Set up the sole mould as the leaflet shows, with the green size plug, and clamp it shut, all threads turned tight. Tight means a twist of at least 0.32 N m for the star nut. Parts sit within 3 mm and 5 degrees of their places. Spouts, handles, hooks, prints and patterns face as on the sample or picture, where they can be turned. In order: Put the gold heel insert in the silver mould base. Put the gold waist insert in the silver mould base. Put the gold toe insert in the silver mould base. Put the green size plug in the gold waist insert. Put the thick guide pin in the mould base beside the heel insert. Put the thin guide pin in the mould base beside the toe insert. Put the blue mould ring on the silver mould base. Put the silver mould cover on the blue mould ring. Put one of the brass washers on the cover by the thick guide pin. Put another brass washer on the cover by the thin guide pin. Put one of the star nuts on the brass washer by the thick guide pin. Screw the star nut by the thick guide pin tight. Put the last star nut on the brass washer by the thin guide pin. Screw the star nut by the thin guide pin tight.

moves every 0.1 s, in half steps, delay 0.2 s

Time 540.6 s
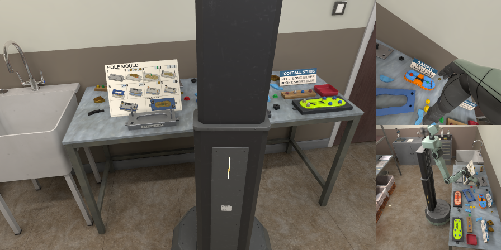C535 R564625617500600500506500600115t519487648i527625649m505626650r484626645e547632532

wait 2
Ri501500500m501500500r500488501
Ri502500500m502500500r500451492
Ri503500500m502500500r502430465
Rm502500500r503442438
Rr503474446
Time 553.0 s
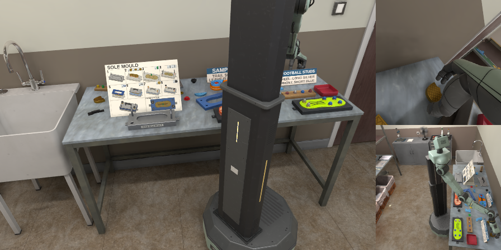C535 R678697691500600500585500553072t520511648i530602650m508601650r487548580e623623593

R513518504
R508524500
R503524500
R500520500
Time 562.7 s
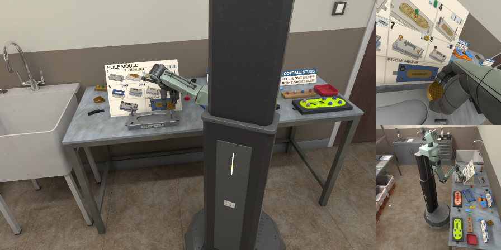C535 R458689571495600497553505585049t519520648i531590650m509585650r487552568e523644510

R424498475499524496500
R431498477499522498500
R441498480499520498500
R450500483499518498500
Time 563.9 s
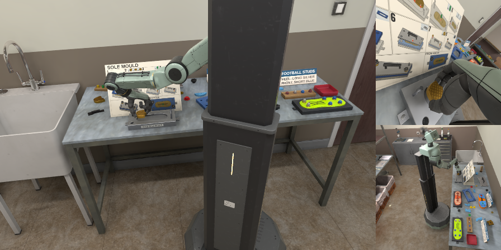C535 R425692560501600500580500560049t519520648i531590650m509585650r487552568e483614516

R501512497499506498500
R501514497
R501512497
R500510500
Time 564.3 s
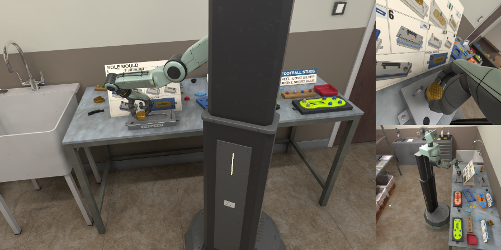C535 R425694559501600499582499558049t519519649i530591650m508585650r487552568e480611516

R500506500
hold
R500502500
hold
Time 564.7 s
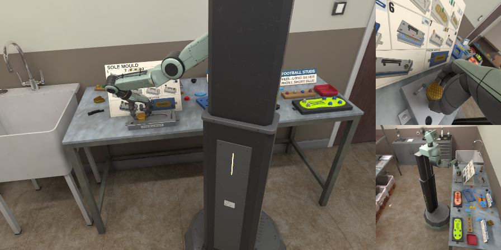C535 R425697559501600499582499558049t519519649i530591650m508585650r487552568e479609517

hold
hold
R500500500t501517497i500492499m500492497
Rt500501500i500500501m500499500
Rt500499500i500501500m500501500
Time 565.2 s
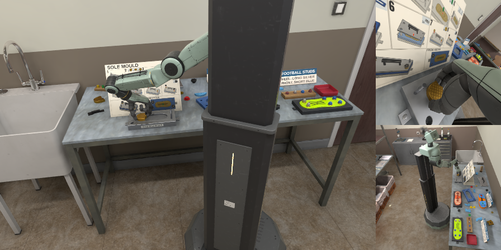C535 R425697559501600499582499558049t519519649i530591650m508585650r487552568e479609517

hold
Rt501500500i500501500m500501500
Ri500501500
Rt500496500i500505500m500505500r500500501
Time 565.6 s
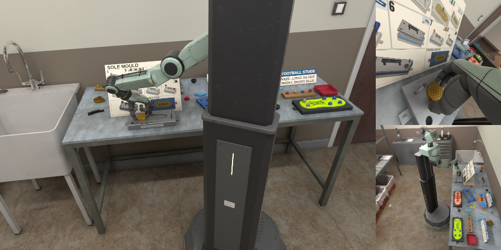C535 R425697559501600499582499558053t519517649i530592650m508587650r487552568e479609517

Rt500494500i500510500m500511500r500498505
Rt500492500i500514499m500513499r500497508
Rt500495500i500512499r500497508
Ri500505500r500499506
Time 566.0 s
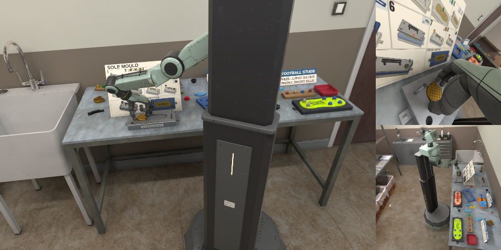C535 R425697559501600499582499558065t519513649i530599650m508595651r487550571e479609517

R500500500500502500500i500497500r500500504
R500498500t500501500i500494500
R500492500500500500500
R502484499r500500501
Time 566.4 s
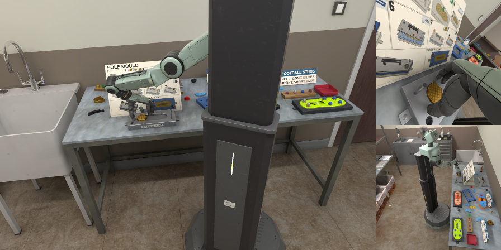C535 R425697559501600499582500557075t519509649i530605650m508601650r487548579e478608517

R502478499t500501500
R502478499
R500480500
R500488500
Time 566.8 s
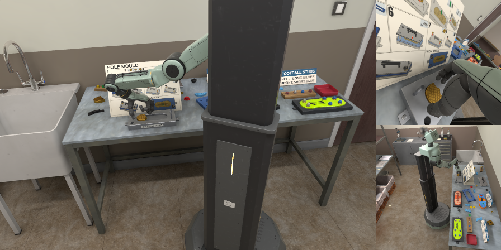C535 R425693559501600499582500557072t519511649i530602650m508602650r487548580e481612516

hold
hold
R504492501500498500500i500499500
R512486504500492500500t500501500m500499500
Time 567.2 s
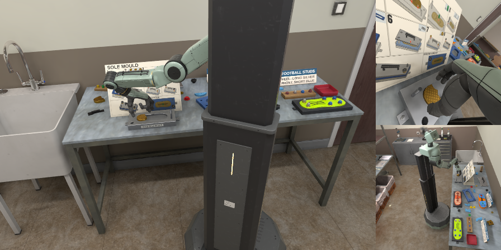C535 R425691559501600499582499557072t519511649i530602650m508602650r487548580e482613516

R528490509502486499500
R540496512503480497500
R549500515503476497500
R557502519506472498500
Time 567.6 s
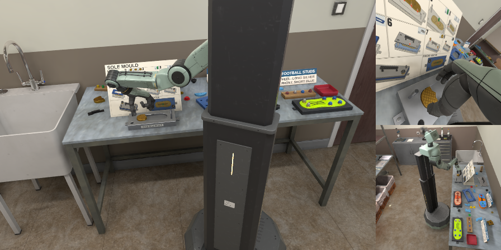C535 R429689561502600500577499564071t519511649i530601650m508601650r487548580e491623514

R564502521506468498500
R571502523505466496500
R578502526507468496500
R589502531508474497500
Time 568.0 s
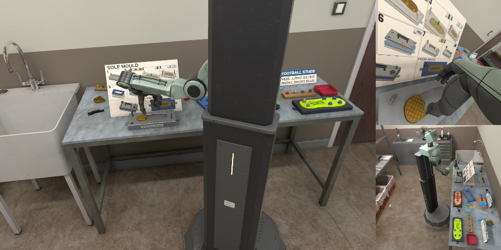C535 R441689565503600503561496579070t519511649i530601650m508601650r487548580e509637510

R595502538504482499500
R598500541502490499500
R596498542502500499500
R594498542502510499500
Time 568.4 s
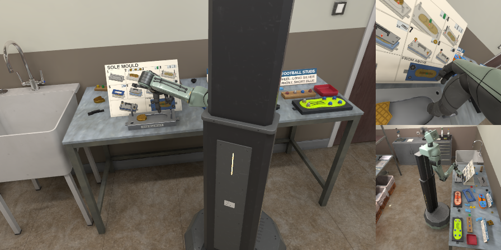C535 R461689573503600507546492588070t519511649i530601650m508601650r487548580e530647507

R593498545500518500500
R592496547497524499500
R592494547497528499500
R592494547497530499500
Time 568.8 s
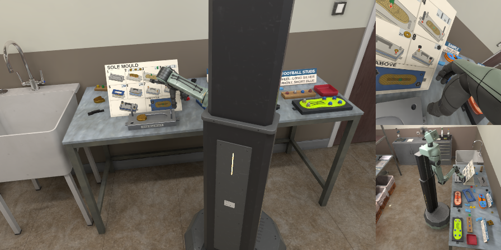C535 R482688582503600506554493584070t519511649i530601650m508601650r487548580e540649507

R592494547498532501500
R592494549496534501500
R589494546496534501500
R577494542498530501500
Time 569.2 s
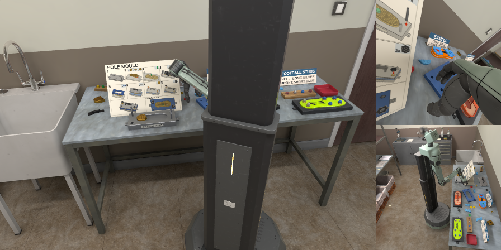C535 R503687593503600503571496570070t519511649i530601650m508601650r487548580e544649510

R562496534497524499500
R544498523499516498500
R525500513500510500500
R510500505
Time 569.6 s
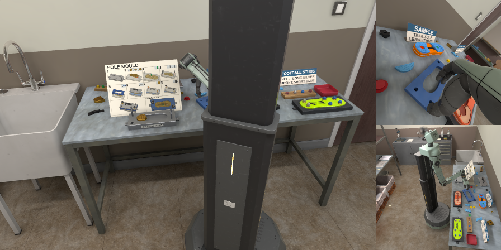C535 R518686601502600500584499554070t519511649i530601650m508601650r487548580e545649514

hold
hold
hold
B507500500
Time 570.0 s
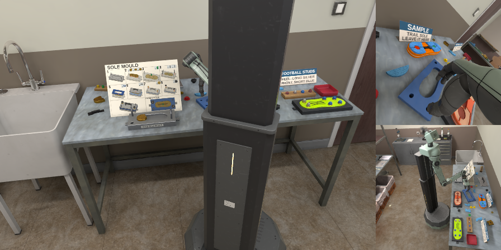C535 R521686602502600500586499552070t519511649i530601650m508601650r487548580e545649515

B519500500
B532500500
B542500501
B548500501
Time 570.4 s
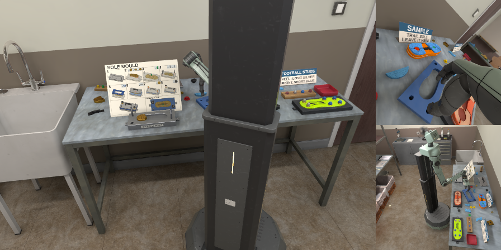C535 R522685606502600500586498552070t519511649i530601650m508601650r487548580e548649522

B549500501
B545500500
B536500500
B523500500
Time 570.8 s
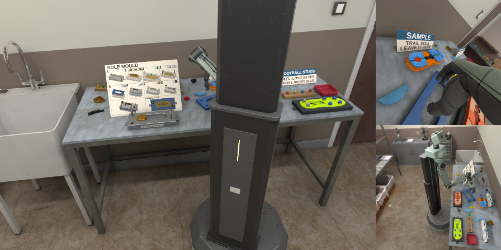C535 R531686626502600499586499552070t519511649i530601650m508601650r487548580e556649541

B509500500
hold
hold
hold
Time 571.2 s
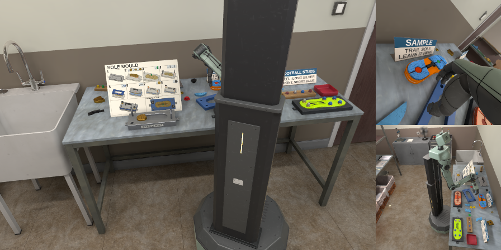C535 R535686634502600499586499552070t519511649i530601650m508601650r487548580e559649546

hold
hold
hold
hold
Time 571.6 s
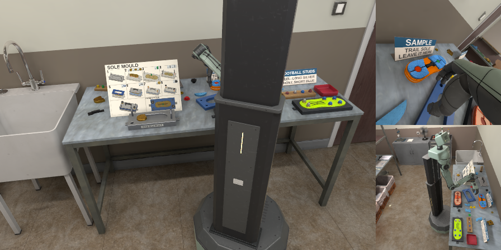C535 R534686633502600500586499552070t519511649i530601650m508601650r487548580e559649546

R509496503
R526496514
R551500525
R570502533
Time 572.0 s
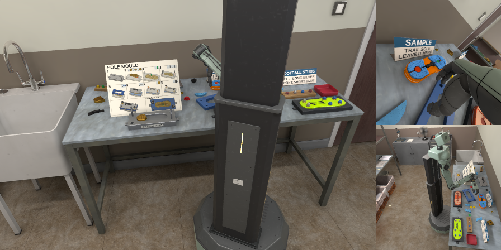C535 R536685634502600500586499552070t519511649i530601650m508601650r487548580e559649546

R585504539500502500500
R593506545
R597508550
R599508549502500499500
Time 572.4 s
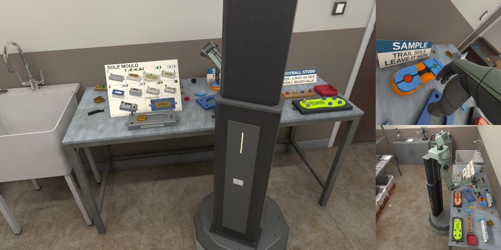C535 R552686642501600499586500551070t519511649i530601650m508601650r487548580e564649548

R599508549502502499500
R599506549
R598508547502502499500
R599508549
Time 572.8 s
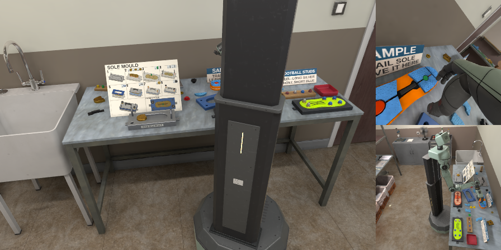C535 R574688653501600499586500550070t519511649i530601650m508601650r487548580e568648553

R599508549
R599506549
R598508547502502499500
R599508549
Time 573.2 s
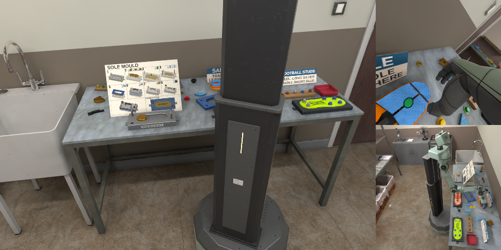C535 R595690663500600499587500550070t519511649i530601650m508601650r487548580e573645561

R599506549
R597506550
R599508549504502499500
R596510548
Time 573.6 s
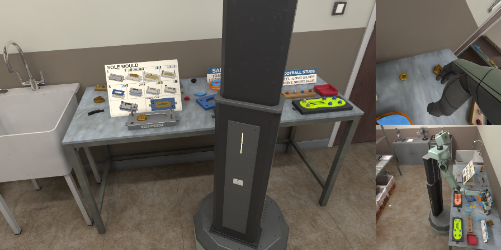C535 R617692674500600499587501549070t519511649i530601650m508601650r487548580e581640572

R589510544
R576510538
R551514525502502499500
R526516514
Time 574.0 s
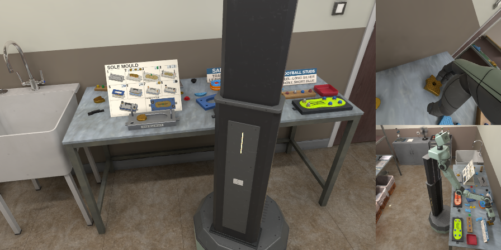C535 R637694684500600500588500548070t519511649i530601650m508601650r487548580e590632584

R508510506
R501504502
hold
hold
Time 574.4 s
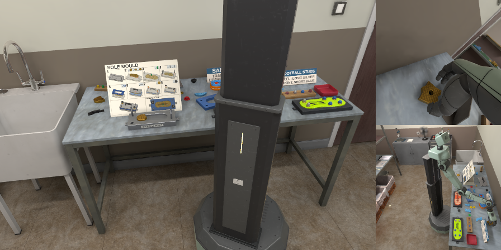C535 R643697686500600500588500548070t519511649i530601650m508601650r487548580e592630586

R500506500
R500514500
R498524501
R498528501500498500500
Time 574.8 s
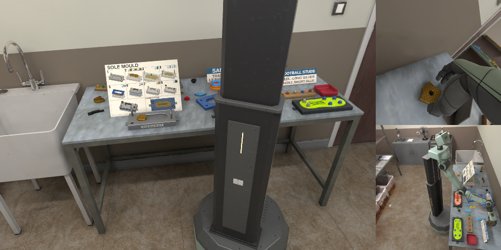C535 R643698686500600500588500548070t519511649i530601650m508601650r487548580e592630587

R498526501
R500518500500500500500
R500508500
hold
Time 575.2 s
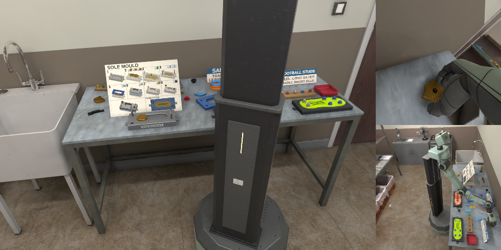C535 R642703687500600500588500548070t519511649i530601650m508601650r487548580e593629588

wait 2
Rt500502500i500498500m500499500
Rt500505500i500494500m500495500
hold
Rt500504500i500495500m500495500
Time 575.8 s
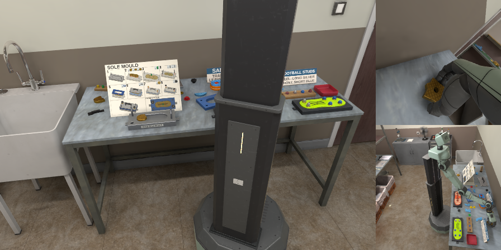C535 R642704687500600500588500548066t520513649i530599650m508599650r487548580e593629588

Rt500504500i500495500m500495500
Rt500504500i500495500m500495500
Rt500504500i500501500m500495500
Rt500499500m500499500
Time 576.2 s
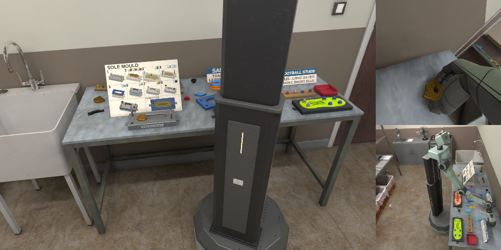C535 R643704687500600500588500548056t520518649i530594650m508592650r487548580e593629588

Rt500510499i500495500m500496499r500500498
Rt501522496i499488499m500490497r500500496
Rt502531493i499484498m500486496
Rm500486496r500500496
Rt503531493i499483497m499484496r500500497
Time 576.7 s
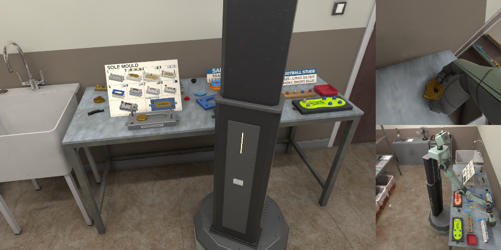C535 R642704686500600500588500548052t519521648i530593650m508591649r487548576e593629588

Rr500500497
Rr500501497
R500496500
R500484500m500485496r500501497
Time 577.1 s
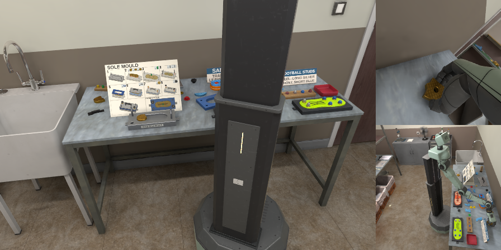C535 R642704687500600500588500548052t519521649i531592650m508591650r487549572e593629588

R496468499
R480458490500492500500r500501497
R462456475500482500500
R446464463500474500500
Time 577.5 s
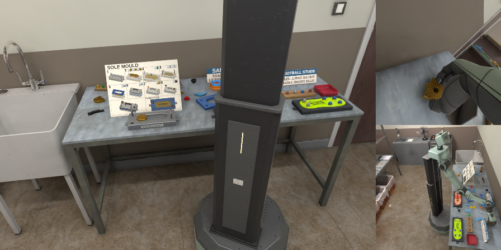C535 R641699686500600500587500550052t520521649i531592650m508590650r487550569e591631585

R435472458500466500500r500501499
R430478454500462500500
R430480454500462500500
R430484454500462500500
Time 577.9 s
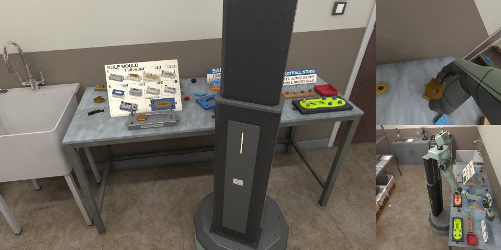C535 R627692677501600500572499569052t520521649i531592650m508590650r486551567e585641570

R430486454498462501500
R430486454499462503500
R430486456501460502500
R430486456501460502500
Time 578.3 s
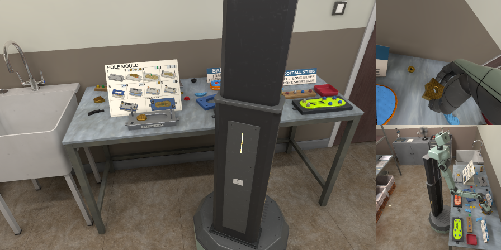C535 R612689667501600500550499587052t520521649i531592650m508590650r486551567e580647556

R430486454501462502500
R430486454499462503500
R430486454498462501500
R430486456501462502500
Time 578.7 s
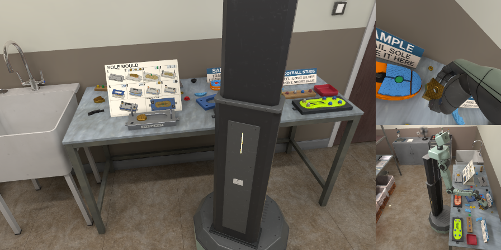C535 R596686657500600501522499598052t520521649i531592650m508590650r486551567e577650544

R430488456501462502500
R430486454499462503500
R430486454499462503500
R430488456501460502500
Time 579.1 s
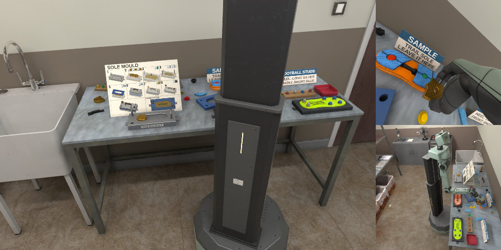C535 R581683647500600502493498600052t520521649i531592650m508590650r486551567e574651535

R430488456499460503500
R430486454499462503500
R430486454499462503500
R430488456499462503500
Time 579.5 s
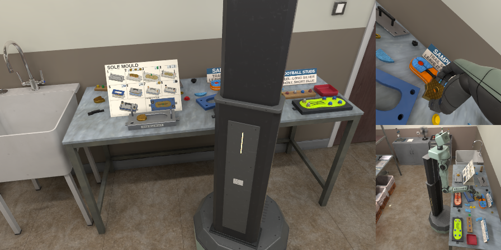C535 R566681637499600502464498593052t520521649i531592650m508590650r486551567e573652528

R431488458501462502500
R431490458501462502500
R433490457498462501500
R434492459498462501500
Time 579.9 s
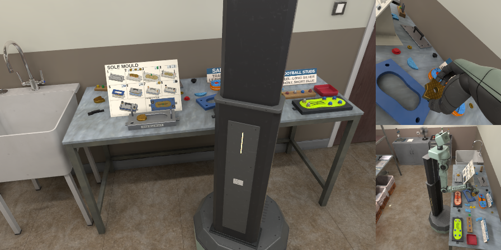C535 R550678627499600502439497579052t520521649i531592650m508590650r486551567e573652524

R434494461499462503500
R436494460499462503500
R437496462499460503500
R437498464499460503500
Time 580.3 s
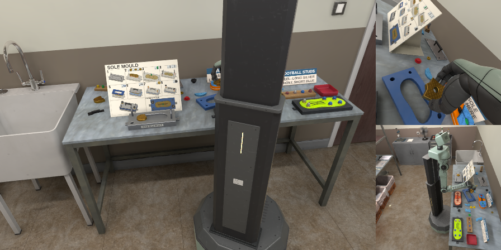C535 R536677618499600502419498559052t520521649i531592650m508590650r486551567e573652524

R438498466498462501500
R440500465498462501500
R440502465499462503500
R440502467499462503500
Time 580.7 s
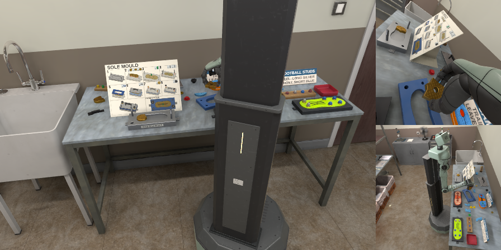C535 R523677610498600501405498532052t520521649i531592650m508590650r486551567e573652527

R440502467498462501500
R443504468498462501500
R443504468498462501500
R443504468499462503500
